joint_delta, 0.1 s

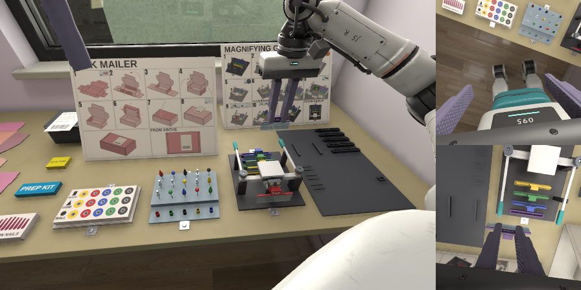R joints 90 70 -66 94 -89 114 53, 431 -433 134, 0 -1 -100, 47 88 -1, 24. L joints 156 11 -104 76 -27 107 -114, 304 27 386, 0 0 -100, 0 -100 0, 128. Torso joints 221. Base. Head -33 40. Camera 141 -47 416, 64 -42 -64, -55 -84 0

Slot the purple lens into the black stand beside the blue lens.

R502477457532513456558476 L500500500502500498501500 T501 B500500500 E500500
